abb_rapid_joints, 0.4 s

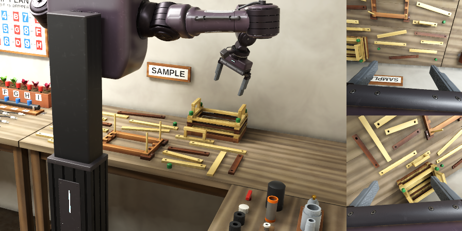R joints 54 100 -55 123 -73 15 139, 368 -369 1091, 14 26 -96, 35 89 29, 110. L joints 138 20 -124 92 -75 44 154, 500 112 1253, 0 0 -100, 0 100 0, 110. Torso joints 849. Base. Camera -1244 -744 1535, 89 33 -33, 36 -93 4
T_ROB_R: MoveAbsJ [54.1,99.6,-54.7,122.6,-72.8,14.6,139.1], vmax, fine, tool0;
T_ROB_R: g_MoveTo 110.0;
T_ROB_L: MoveAbsJ [137.9,20.0,-123.6,92.0,-75.2,43.8,154.2], vmax, fine, tool0;
T_ROB_L: g_MoveTo 110.0;
Set_torso [849.4];
Set_base [0.0,0.0,0.0];

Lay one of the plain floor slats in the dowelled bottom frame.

T_ROB_R: MoveAbsJ [66.1,92.2,-70.8,121.1,-73.4,9.1,135.5], vmax, fine, tool0;
T_ROB_L: MoveAbsJ [137.9,20.0,-123.6,92.0,-75.2,43.7,154.3], vmax, fine, tool0;
Set_base [-0.2,0.1,0.0];
